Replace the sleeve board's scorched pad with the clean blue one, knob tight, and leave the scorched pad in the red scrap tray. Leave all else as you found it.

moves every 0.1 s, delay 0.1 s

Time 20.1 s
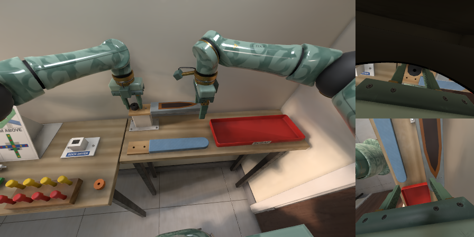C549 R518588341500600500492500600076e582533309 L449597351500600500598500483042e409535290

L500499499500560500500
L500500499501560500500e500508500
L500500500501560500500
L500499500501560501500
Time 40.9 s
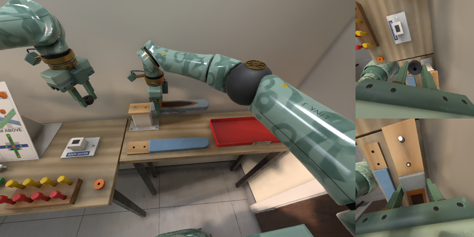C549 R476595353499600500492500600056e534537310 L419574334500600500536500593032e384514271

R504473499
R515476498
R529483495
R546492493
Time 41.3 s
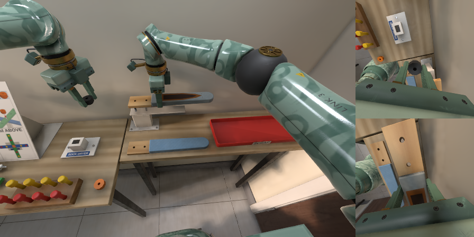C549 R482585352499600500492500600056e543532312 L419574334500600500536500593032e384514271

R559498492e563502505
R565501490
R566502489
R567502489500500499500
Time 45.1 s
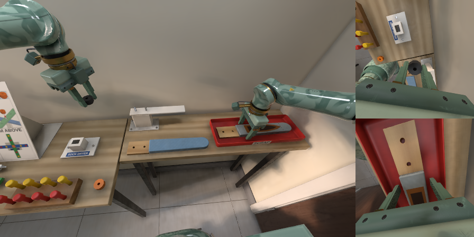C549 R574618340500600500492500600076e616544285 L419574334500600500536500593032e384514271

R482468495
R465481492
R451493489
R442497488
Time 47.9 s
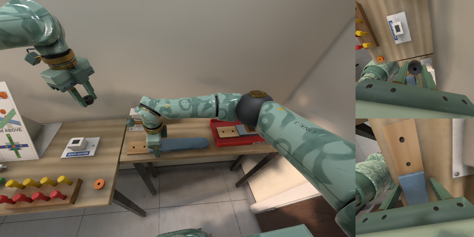C549 R475624322500600500493500600076e545558309 L419574334500600500536500593032e384514271

hold
R500500500500500500469
hold
hold
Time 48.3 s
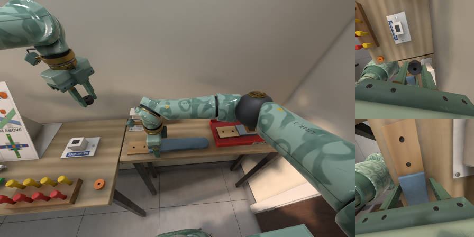C549 R475624322500600500493500600056e545558309 L419574334500600500536500593032e384514271

R501499499
hold
hold
hold
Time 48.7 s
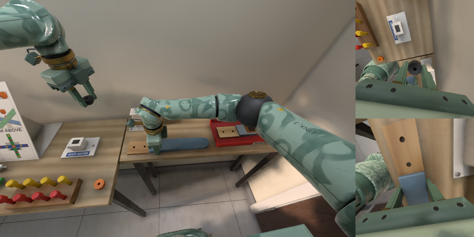C549 R475624321500600500493500600056e546558309 L419574334500600500536500593032e384514271

R500491500
R500481500
R500468502
R501458504
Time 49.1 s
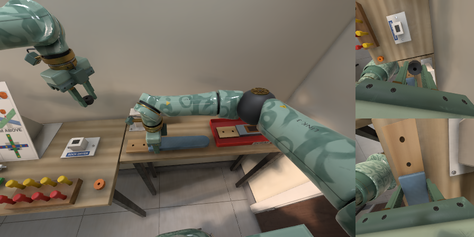C549 R475617322500600500493500600056e546553311 L419574334500600500536500593032e384514271

R501448505
R501444508
R501450517
R502460528
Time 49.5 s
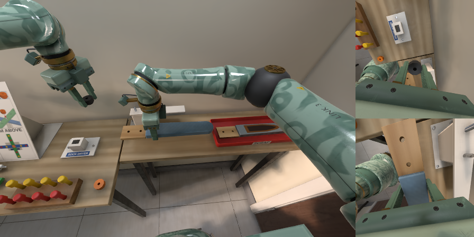C549 R476595326499600500493500600056e547539313 L419574335500600500536500593032e384514271

R502475539
R502489545
R501498542501500499500
R499501537
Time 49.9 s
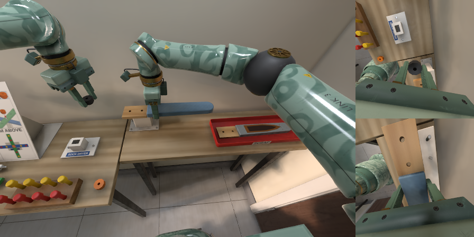C549 R476588344500600499492501600056e541533312 L419574334500600500536500593032e384514271

R498503529
R498503523
R498502513
hold
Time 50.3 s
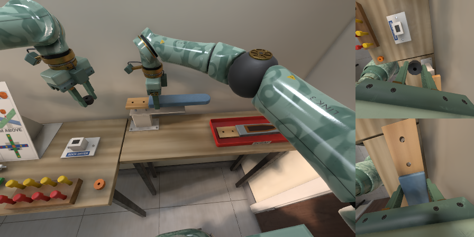C549 R476589354500600500492500600056e533533310 L419574334500600500536500593032e384514271

hold
hold
hold
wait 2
R501500498
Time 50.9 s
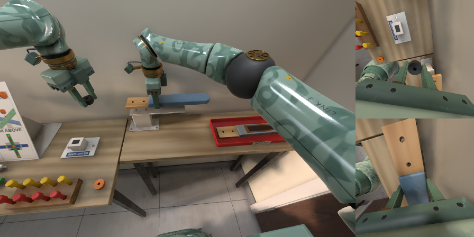C549 R475589354500600500492500600056e533534310 L419574334500600500536500593032e384514271

hold
R500499499
hold
hold
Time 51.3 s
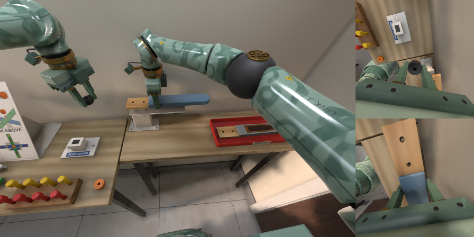C549 R475590354500600500492500600056e533534310 L419574334500600500536500593032e384514271

R502500498500499499500
R502501497
R502501498
R501500499500500500500
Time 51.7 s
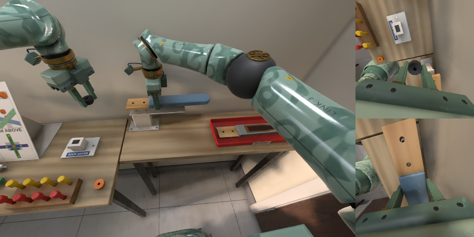C549 R476590353500600500492500600056e534534310 L419574334500600500536500593032e384514271

R501502499
R500504499
R500504499
R500503499
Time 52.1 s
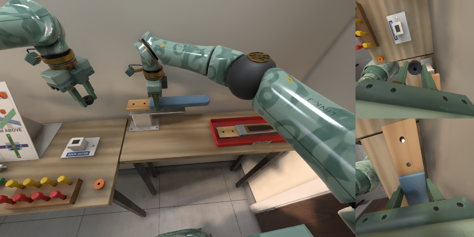C549 R476592353500600500492500600056e534535310 L419574334500600500536500593032e384514271

R501502499
hold
hold
hold
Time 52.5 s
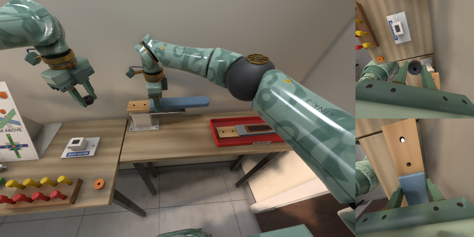C549 R476593353500600500492500600056e534536310 L419574334500600500536500593032e384514271

R500502499
R500506499
R500510499
R500510500
R501507500e502509499
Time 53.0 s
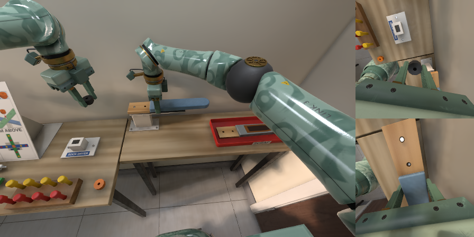C549 R476597353500600500491500600056e533538310 L419574334500600500536500593032e384514271

R501504499e502507500
R500502499e500503499 Le501496499
R500500499500500500520
hold
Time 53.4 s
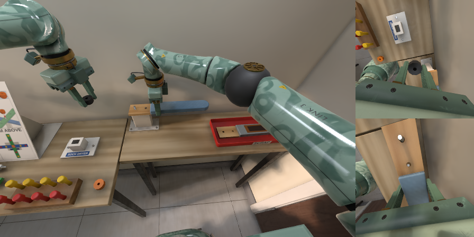C549 R476599353500600500492500600057e534540310 L419574334500600500536500593032e385513271

hold
hold
R500498500
R500489500
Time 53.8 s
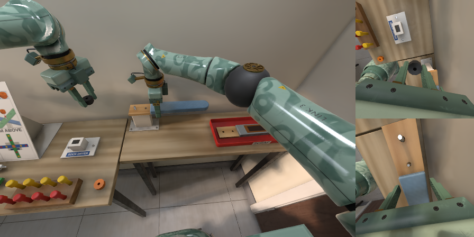C549 R476599353500600500492500600076e534540310 L419574334500600500536500593032e385513271

R501479499
R505470498
R512467495 L501500500
R526473489 L509503504
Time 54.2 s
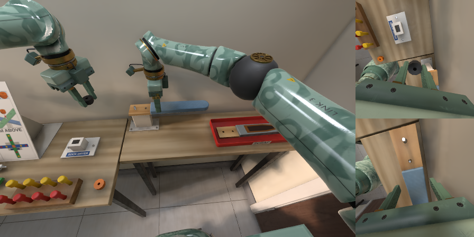C549 R478587352500600500492500600076e538533311 L420574335500600500536500593032e385513271

R541482483500500500500 L518507509
R552488480 L531513515
R557490478 L539518519
R557491477 L542519521
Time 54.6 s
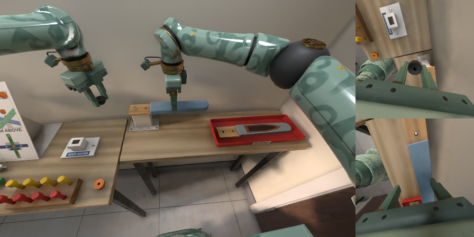C549 R498581344500600501491499600076e563529313 L431579341500600499536501593032e394515279

R557491477 L541520520
R554491478 L535519517
R550492479 L526517513
R538494484e535501485 L519515509
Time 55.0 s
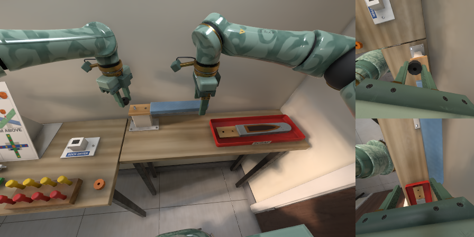C549 R521578335499600501491499600076e587527306 L446588348500600499536501593032e407521288

R525496489 L514513507
R512498495 L507508504
R504499498
hold
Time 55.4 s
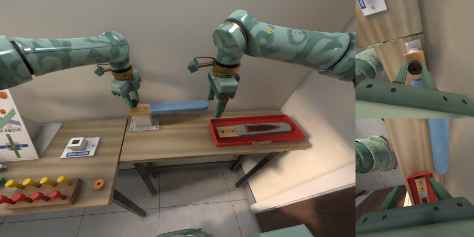C549 R528577332500600500492500600076e594528303 L450592350500600500536500593032e411523290

hold
L500501500
L500504500
L500504499
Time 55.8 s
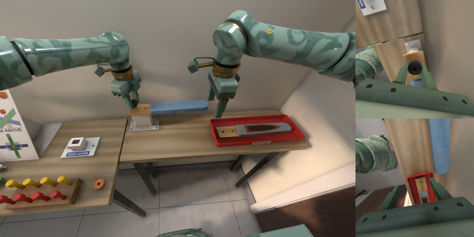C549 R528577332500600500492500600076e594528303 L450593350500600500536500593032e411524290

L499503499
L499503500
L500504500
L500505500
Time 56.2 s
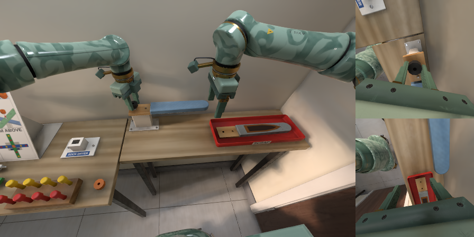C549 R528577332500600500492500600076e594528303 L450594350500600500536500593032e411525290

L500505499
hold
hold
hold
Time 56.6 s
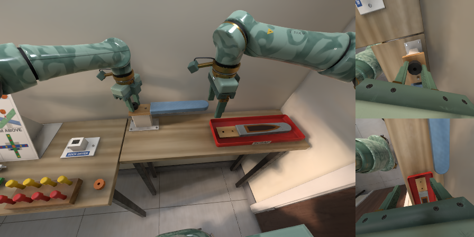C549 R528577332500600500492500600076e594528303 L450596350500600500536500593032e411526291

hold
L500500500501525500500
L500500500501550500500
L500500500501559500500
L500500500501560500500
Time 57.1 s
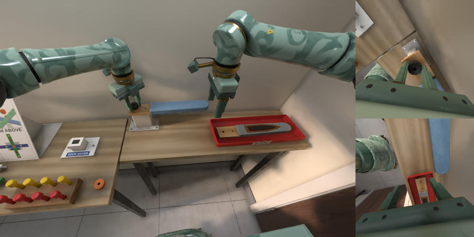C549 R528577332500600500492500600076e594528303 L450596350500600499581501558032e410530291

L500500501501561500500
L501500501501560499500e498510499
L501500501502561499500
L501500501502560499500
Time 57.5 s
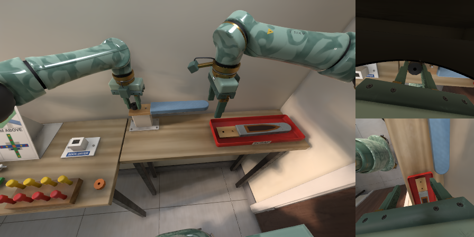C549 R528577332500600500492500600076e594528303 L449596350499600499596501472032e409535291

L501500501501560499500
L502500501501560499500
L502499501501561499500
L502499500501560499500
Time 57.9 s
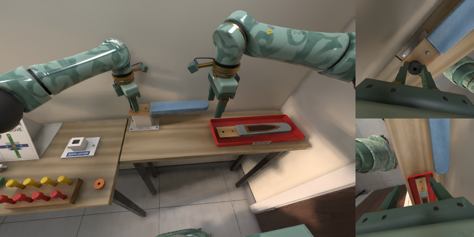C549 R528577332500600500492500600076e594528303 L449596350499600499539499408032e409540291

L502499500502561499500
L502499500501556499500
L503499500501536499500
L503499500501510499510
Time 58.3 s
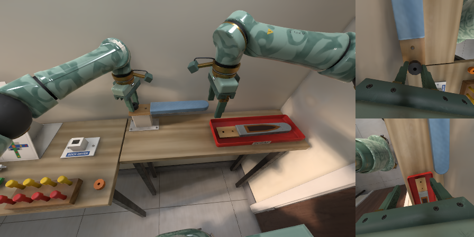C549 R528577332500600500492500600076e594528303 L449596350499600499466499406032e410544290

L502499500501478499500
L502500500501453499500
L502500500501441499500e496487500
L502500500500439499500
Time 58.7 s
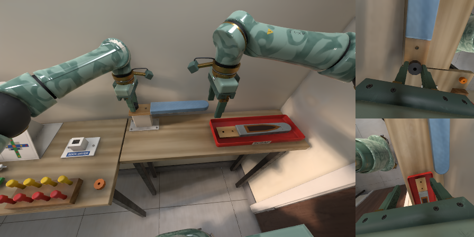C549 R528577332500600500492500600076e594528304 L449596350499600499521500402032e410541291

L502500500500439499500
L501499500501440500500
L500498499500441500500
L500499499500440499500
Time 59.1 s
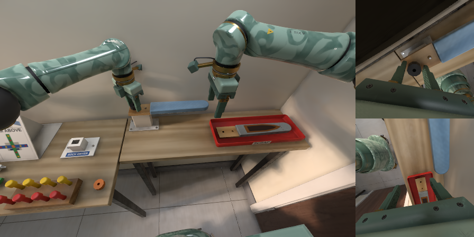C549 R528577332500600500492500600076e594528303 L450596350500600500589500455042e409536291

L500499500500440499500
L500499500499441500500
L500499499499441500500
L500499499500439500500
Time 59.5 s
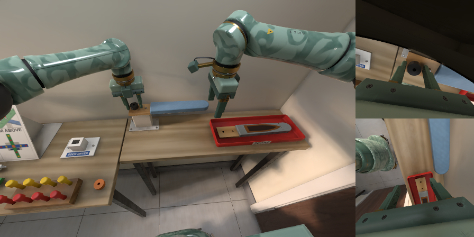C549 R528577332500600500492500600076e594528303 L449596350500600500591500542042e410531291

L500500499500439500500e503486500
L500500500499444500500
L500499500500465499500
L500499499500492499480
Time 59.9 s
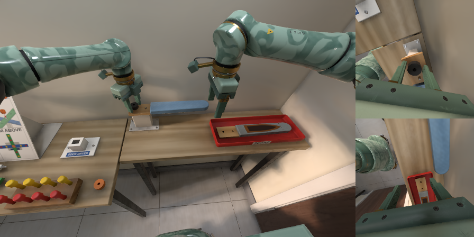C549 R528577332500600500492500600076e593528303 L450596350500600500538500593042e411527291

L499499499500524500500
L500499500501548500500
L500499500501558500500e497511500
L500499500501560500500
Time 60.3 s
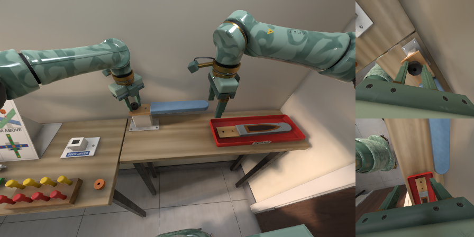C549 R528577332500600500492500600076e594528303 L449596350500600500581500558033e410530291

L500499500501561500500
L501499500501560500500
L501499501502560500500
L501499501502560499500
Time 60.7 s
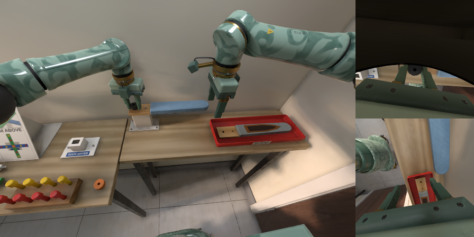C549 R528577332500600500492500600076e594528303 L449596350500600499596500472033e409536291

L501499501501560499500e499509499
L501499500501560500500
L501499500501560500500
L501499500501560499500
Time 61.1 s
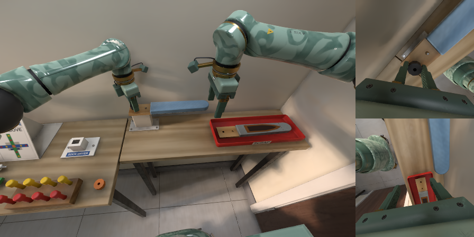C549 R528577332500600500492500600076e594528303 L449596350499600499538499408033e409540290

L501499500502560499500
L501499500502555500500
L501499500501535500500
L501499500501509500510
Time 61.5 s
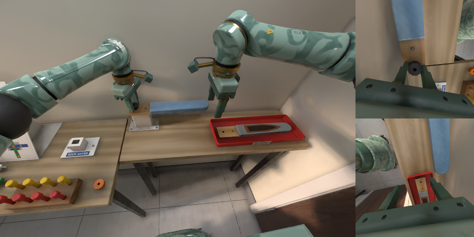C549 R528577332500600500492500600076e594528303 L449596350500600499465499406033e410544290

L501499500501477499509
L501499500500453499500
L500499499500442500500
L500500499500440500500
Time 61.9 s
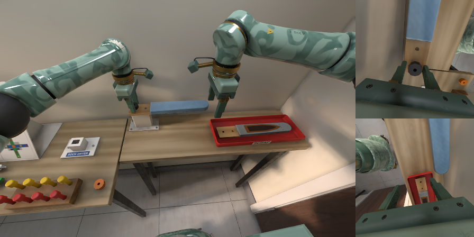C549 R528577332500600500492500600076e594528303 L450596350500600500521500402042e409542290

L500500499499439500500
L500499500499440499500e500485501
L500499500500440500500
L500499499499440500500
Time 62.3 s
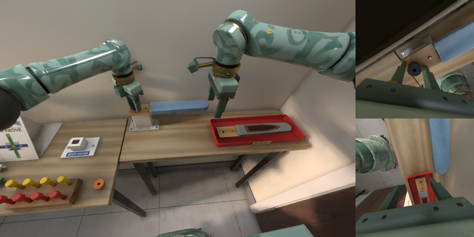C549 R528577332500600500492500600076e594528303 L449596350499600500590501456042e409536290

L500499499499440499500
L500499500500440499500
L500500499500440500500
L500499499499440500500
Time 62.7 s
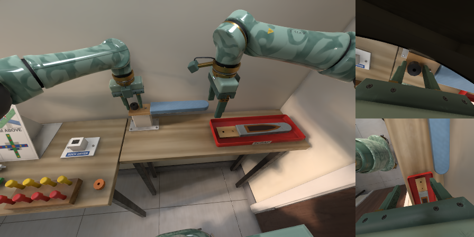C549 R528576332500600500492500600076e594528303 L450596350500600500591500542042e410531291

L500499499499440500500
L500499499500444500500
L500499499500465500500
L500499499500487499500
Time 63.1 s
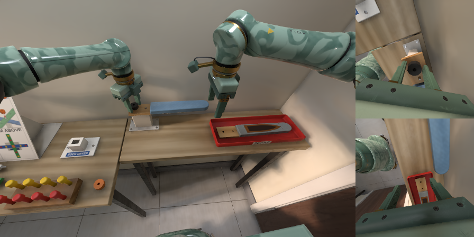C549 R528577332500600500492500600076e594528303 L450596350500600500538500593042e411527291

L500499500
hold
hold
L500500499500526501480
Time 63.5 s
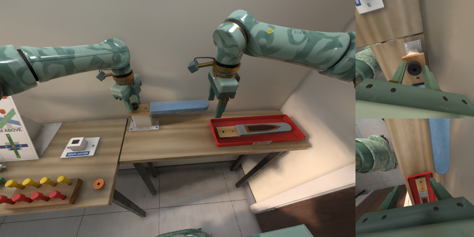C549 R528577332500600500492500600076e594528303 L450596350500600500536500593042e411527290

L500500499500551501500e499508500
L500500500500559500500
L500500500501559500500
L500500500501560500500
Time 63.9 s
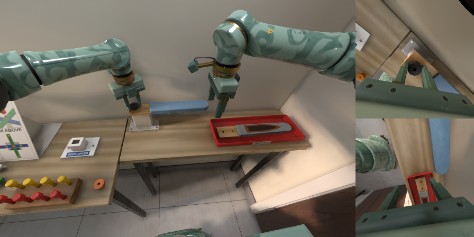C549 R528577332500600500492500600076e594528303 L449596350500600500592500538033e410531291

L501500500501561500500
L501500500501560500500
L501500501501560500500
L501499501501559500500
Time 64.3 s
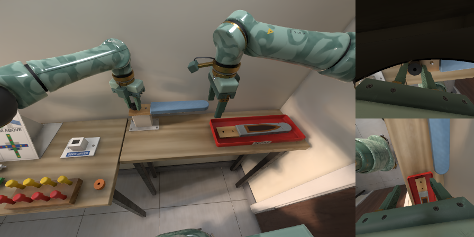C549 R528577332500600500492500600076e594528303 L449596350499600499587500451033e409537291

L501499501501560500500e500509499
L501499500501560499500
L501499500501560499500
L502499500501560499500
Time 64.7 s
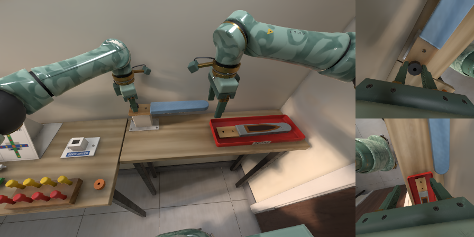C549 R528577332500600500492500600076e594528303 L449597350499600499517499401033e409542290

L502499500501556499500
L502499500501535499500
L502499500501509499510
L502499500501478499500
